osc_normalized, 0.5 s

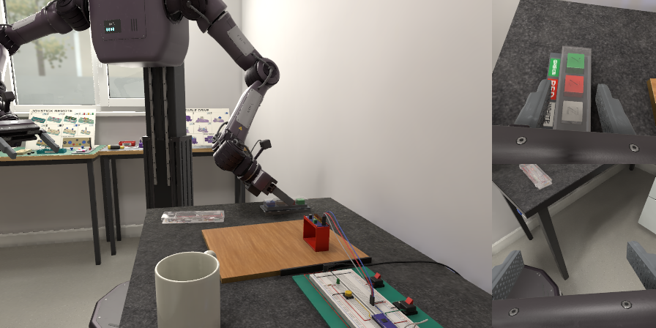R 357 -150 919, 13 84 -53, 99 -17 -1, 110. L 163 526 782, -40 67 -62, 86 51 0, 47. Base. Camera 1081 678 1052, -94 -28 -18, -28 96 0

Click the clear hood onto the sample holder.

[0.000, 0.000, 0.000, 0.000, 0.000, 0.000, -1.00, 0.094, -0.153, 0.381, 0.000, 0.000, 0.000, 0.14, 0.000, 0.000, 0.000]
